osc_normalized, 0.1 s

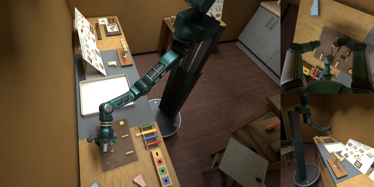R 746 164 990, 30 25 -92, -42 -83 -37, 59, tips 0 -30 150, 35 20 152, -36 21 152. Base. Camera 756 434 1863, -38 -43 -82, -80 59 6

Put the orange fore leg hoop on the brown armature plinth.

[0.001, 0.000, 0.070, 0.000, 0.000, 0.000, 0.41, 0.000, 0.000, 0.000, 0.000, 0.000, 0.000, 0.000, 0.000, 0.000, 0.000, 0.000, 0.000]
